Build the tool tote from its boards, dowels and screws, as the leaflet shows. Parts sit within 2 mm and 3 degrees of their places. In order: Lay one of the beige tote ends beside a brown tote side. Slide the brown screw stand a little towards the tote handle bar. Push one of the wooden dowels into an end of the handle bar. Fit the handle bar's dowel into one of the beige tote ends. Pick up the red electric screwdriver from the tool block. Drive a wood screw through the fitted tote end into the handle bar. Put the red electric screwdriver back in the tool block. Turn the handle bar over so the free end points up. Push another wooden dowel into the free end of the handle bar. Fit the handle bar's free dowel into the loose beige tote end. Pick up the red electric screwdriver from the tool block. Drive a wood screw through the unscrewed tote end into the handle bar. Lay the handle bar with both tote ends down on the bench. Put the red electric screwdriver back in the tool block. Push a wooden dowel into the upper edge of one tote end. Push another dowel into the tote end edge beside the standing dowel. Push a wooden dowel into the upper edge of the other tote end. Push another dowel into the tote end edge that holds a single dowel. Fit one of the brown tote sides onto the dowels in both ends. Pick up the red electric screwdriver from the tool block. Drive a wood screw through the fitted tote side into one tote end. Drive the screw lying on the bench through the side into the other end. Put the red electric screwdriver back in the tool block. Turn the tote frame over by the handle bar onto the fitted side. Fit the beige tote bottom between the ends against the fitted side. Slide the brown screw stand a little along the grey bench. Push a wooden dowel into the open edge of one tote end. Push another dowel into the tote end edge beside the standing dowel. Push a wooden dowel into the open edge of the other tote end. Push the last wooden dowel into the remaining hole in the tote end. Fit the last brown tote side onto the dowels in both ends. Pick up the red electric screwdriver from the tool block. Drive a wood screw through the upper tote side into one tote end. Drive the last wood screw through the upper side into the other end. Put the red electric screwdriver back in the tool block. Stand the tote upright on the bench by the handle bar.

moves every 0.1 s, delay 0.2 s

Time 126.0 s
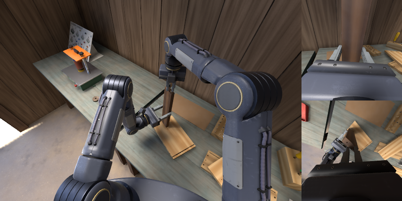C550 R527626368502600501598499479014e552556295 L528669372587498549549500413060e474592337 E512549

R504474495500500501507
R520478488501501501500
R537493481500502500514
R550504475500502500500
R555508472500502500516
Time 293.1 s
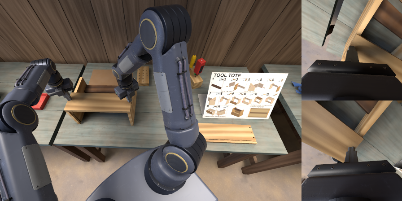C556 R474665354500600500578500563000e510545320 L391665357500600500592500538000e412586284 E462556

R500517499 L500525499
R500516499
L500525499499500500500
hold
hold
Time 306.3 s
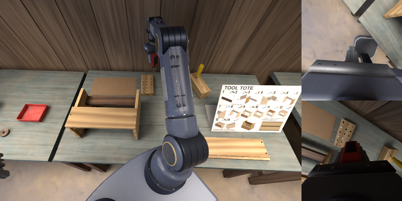C556 R503653424499600504587499550042e517573347 L377642260499600501579500561000e416537209 E462556

R471507506
R489511502
R498508500
hold
hold
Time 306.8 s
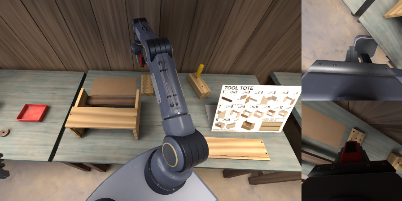C556 R489658427499600504587499550042e510583350 L377642260499600501579500561000e416537209 E462556

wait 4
R502498499
hold
hold
R500498498
hold
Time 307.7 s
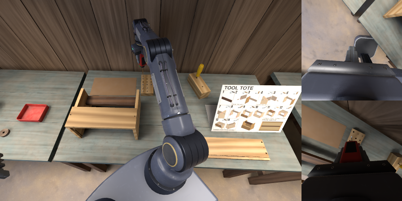C556 R489658427499600504587499550042e510583350 L377642260499600501579500561000e416537209 E462556

R500499498
R500504498
R500509498
R501512498
R501510499
R500505499
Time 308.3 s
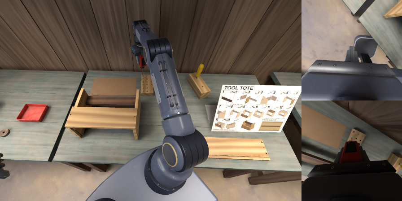C556 R489661427499600504587499550042e510584351 L377642260499600501579500561000e416537209 E462556

hold
hold
hold
R501500498
R501502498
R501503499
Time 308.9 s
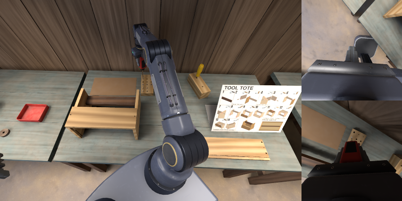C556 R489664427499600504587499550042e510585351 L377642260499600501579500561000e416537209 E462556

R500503499500501500500
R500502499500506500500
R500501498500513501500
R500501498500521501500
R500499498499528501500
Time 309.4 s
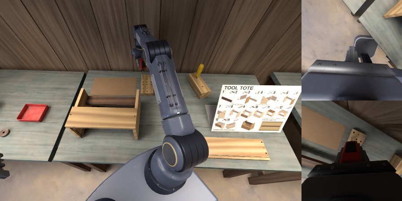C556 R489666427499600504590499544042e509585351 L377642260499600501579500561000e416537209 E462556

R501500499499535502500
R501499499500540502500
R501499499500541502500
R500500499500543501500
R500499499499542501500
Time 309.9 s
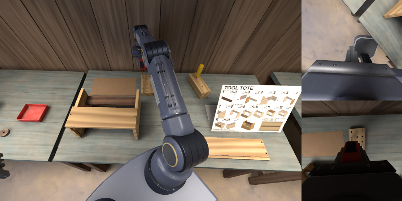C556 R489666427499600504599502486042e507585351 L377642260499600501579500561000e416537209 E462556

R501499499499539502500
R501499499500535502500
R501500498500528501500
R500499499500520500500
R501499499500513500500
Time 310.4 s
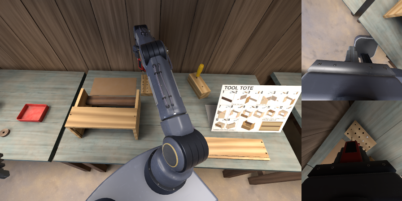C556 R489666427499600504567504426042e505586350 L377642260499600501579500561000e416537209 E462556

R500499499500507501500
hold
R501497499
R501495499
R501493499
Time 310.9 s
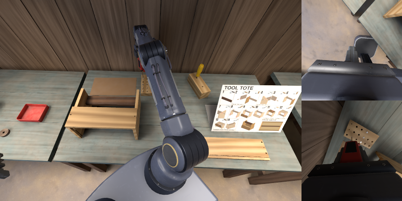C556 R489666427499600504553504415042e505586350 L377642260499600501579500561000e416537209 E462556

R500492499
R500490499
R500488499
R500488499
R500489499
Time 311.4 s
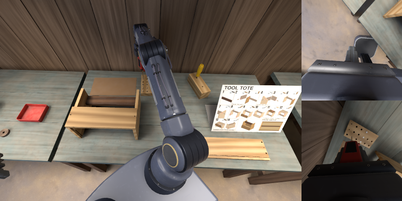C556 R489663427499600504553504415042e505584350 L377642260499600501579500561000e416537209 E462556

R501488499
R501489498
R501492498
hold
hold
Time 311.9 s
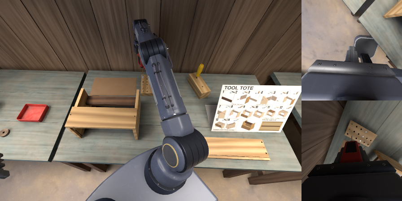C556 R489658427499600504553504415042e506582349 L377642260499600501579500561000e416537209 E462556

hold
R500498499
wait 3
R500486498
R499474497
R491467490
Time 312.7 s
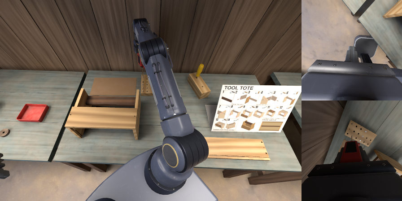C556 R489657427499600504553504415042e506582349 L377642260499600501579500561000e416537209 E462556

R483468480
R472468469
R463468460
R459472456500497499500
R458473454500494499500e482472468
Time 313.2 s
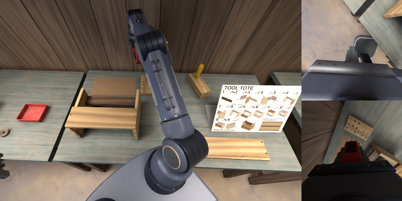C556 R480641417499600504553504415042e502567339 L377642260499600501579500561000e416537209 E462556

R459476455499488499500e484478471
R457477455499482500500e487482473
R457479454499480500500
R458480454499480499500
R460482456499480499500
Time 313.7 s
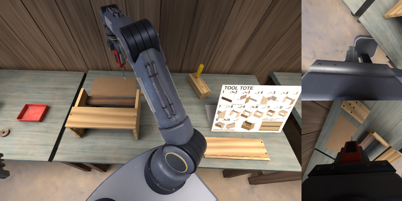C556 R458629394499600504569503428042e495554323 L377642260499600501579500561000e416537209 E462556

R465486462499482499500
R470488466499484500500
R474489470500486500500
R470489467500484500500
R463489460499481500500
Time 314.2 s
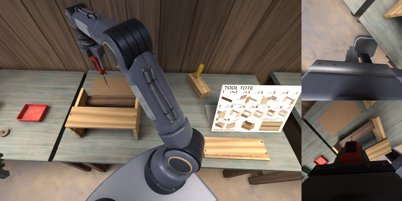C556 R438621374500600502589501454042e490551314 L377642260499600501579500561000e416537210 E462556

R458489455499479500500
R456489453499478500500
R456492453499480500500
R458495454499483500500
R460498456499488500500
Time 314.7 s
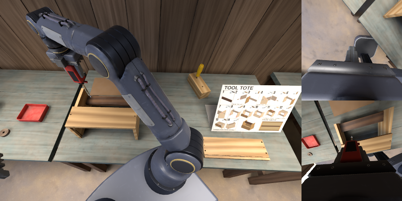C556 R417616352500600501599500489042e481553306 L377642260499600501579500561000e416537210 E462556

R468502464500495500500
R478507475
R491510489
R499507497
hold
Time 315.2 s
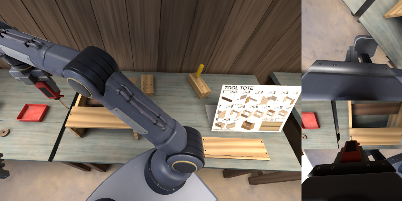C556 R400618333500600501600500504042e471560301 L377642260499600501579500561000e417537210 E462556

hold
R501498500
hold
hold
hold
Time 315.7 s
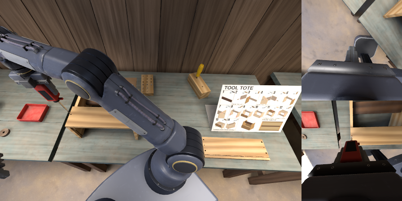C556 R399620333500600500600500503042e471560300 L377642260499600501579500561000e417537210 E462556

hold
hold
R503498501
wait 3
R503502499
R503505499
R503504499
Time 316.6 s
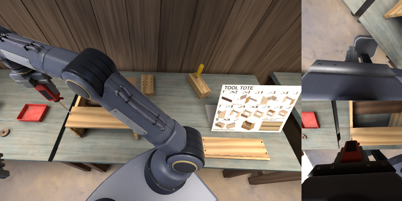C556 R399620333500600500600500503042e471559301 L377642260499600501579500561000e417537210 E462556

hold
hold
hold
R501500500
R501504500
R502509500
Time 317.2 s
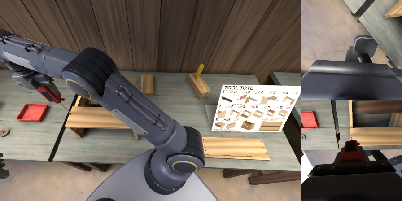C556 R400622333500600500600500503042e471559301 L377642260499600501579500561000e417537210 E462556

R503514499
R503517499
R505518500499500497500
hold
hold
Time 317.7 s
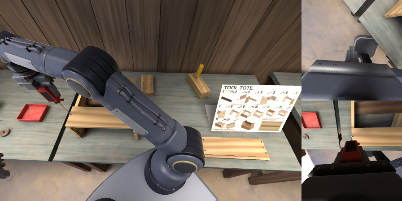C556 R398622334497600502600503504042e471558301 L377642261499600501579500561000e416537211 E462556

R504518500
R504516500
R505515500
R505514500
hold
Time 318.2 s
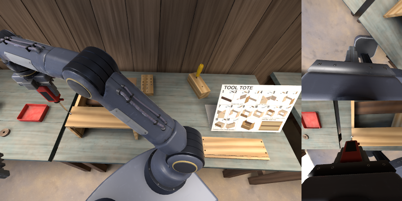C556 R398622334497600501600503504042e472558301 L377642261499600501579500561000e416537211 E462556

hold
R505513499
hold
hold
hold
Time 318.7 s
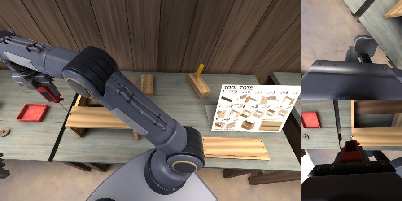C556 R399622334497600501600503504042e472558301 L377642261499600501579500561000e416537210 E462556

hold
R505514500
hold
hold
R505513499
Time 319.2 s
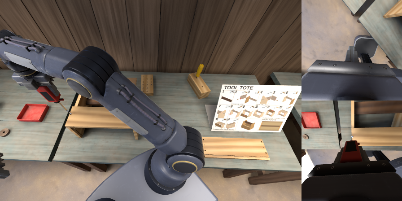C556 R398622334497600501600503504042e472558301 L377642261499600501579500561000e416537210 E462556

hold
hold
R505514500
hold
hold
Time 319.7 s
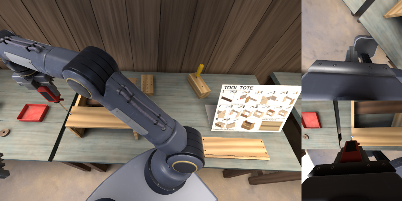C556 R399622334497600501600503504042e472558301 L377642261499600501579500561000e416537210 E462556

R505513499
hold
hold
R505514500
hold
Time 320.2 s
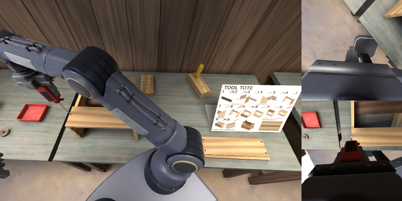C556 R399622334497600501600503504042e472558301 L377642261499600501579500561000e416537210 E462556

hold
hold
hold
hold
hold
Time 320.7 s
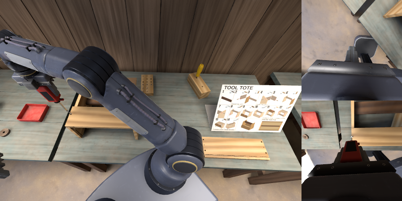C556 R399622334497600501600503504042e472558301 L377642261499600501579500561000e416537210 E462556

R505513499
hold
hold
R505514500
hold
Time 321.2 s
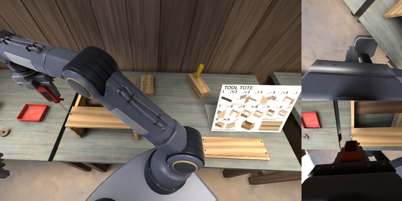C556 R399622334497600501600503504042e472558301 L377642261499600501579500561000e416537210 E462556

hold
hold
hold
hold
hold
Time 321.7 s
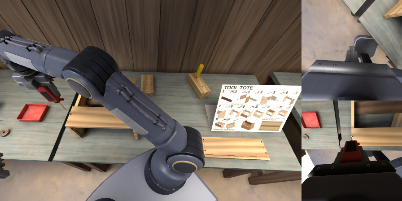C556 R399622334497600501600503504042e472558301 L377642261499600501579500561000e416537210 E462556

R508511499
R511509499
R511510499
R511512499
R511513499
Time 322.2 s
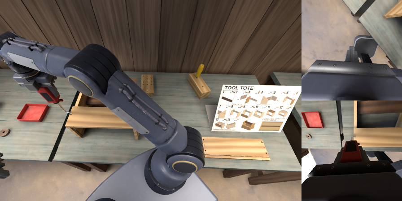C556 R398624334492600501600508504042e474557301 L377642260499600501579500561000e417537210 E462556

R511512500
R509510500
R506508499
R502506499
R502505500
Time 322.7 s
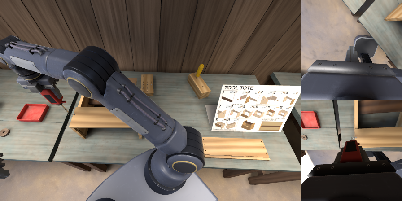C556 R400628333499600500600501504042e471560301 L377642260499600501579500561000e417537210 E462556

R502506500
R502506500
R501506499
R502506499
R502506499
